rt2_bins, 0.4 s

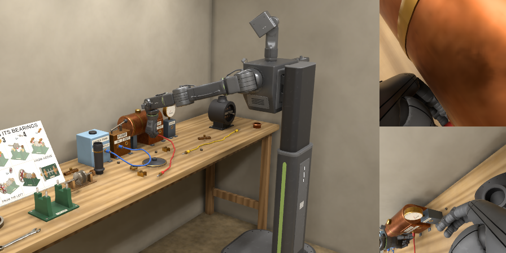R 477 -298 316, -2 100 -8, 79 -3 -61, 46, tips 13 10 105, 20 68 105, 5 68 105, -8 34 55, -18 33 50. L 647 193 67, 12 -69 -71, 1 -71 70, 4, tips -1 -27 105, 19 -42 106, 5 -45 108, -8 -34 52, -18 -34 47. Base. Camera -998 2053 838, 58 -77 -28, -80 -60 1

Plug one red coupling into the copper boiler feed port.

0 119 160 109 71 103 159 109 128 128 128 128 128 128 128 128 128 128 128 128 128 128 128 122 135 135 127 128 127 123 126 155 130 129 105 129 129 101 130 128 128 130 128 128 129 128 128 128
